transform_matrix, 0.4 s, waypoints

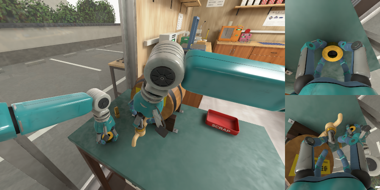R 422 13 188, 30 22 -93, 38 86 33, 40, tips 0 -26 123, 27 0 123, 0 27 123, -27 0 123. L 459 173 12, -2 1 -100, -94 35 2, 42, tips 0 28 122, 27 0 122, 0 -28 122, -27 0 122. Base. Head 2 34. Camera 163 2 451, 83 3 -56, 3 -100 0
right matrix: -0.872 0.385 0.303 0.422 0.456 0.863 0.216 0.013 -0.179 0.327 -0.928 0.188; gripper: 0.040; thumb: 0.000 -0.026 0.123; index: 0.027 0.000 0.123; middle: 0.000 0.027 0.123; ring: -0.027 0.000 0.123
left matrix: -0.349 -0.937 -0.019 0.459 -0.937 0.349 0.008 0.173 -0.001 0.021 -1.000 0.012; gripper: 0.042; thumb: 0.000 0.028 0.122; index: 0.027 0.000 0.122; middle: 0.000 -0.028 0.122; ring: -0.027 0.000 0.122
base: 0.000 0.000 0.000
head: 0.033 0.592

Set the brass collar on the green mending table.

right matrix: -0.870 0.394 0.298 0.435 0.463 0.860 0.214 0.021 -0.172 0.324 -0.930 0.148; thumb: 0.000 -0.027 0.124
left matrix: -0.349 -0.937 -0.020 0.460 -0.937 0.349 0.008 0.173 -0.001 0.022 -1.000 0.012; gripper: 0.027; thumb: 0.000 0.005 0.110; index: -0.008 -0.003 0.101; middle: 0.002 0.006 0.102; ring: 0.007 -0.003 0.103
head: 0.034 0.591
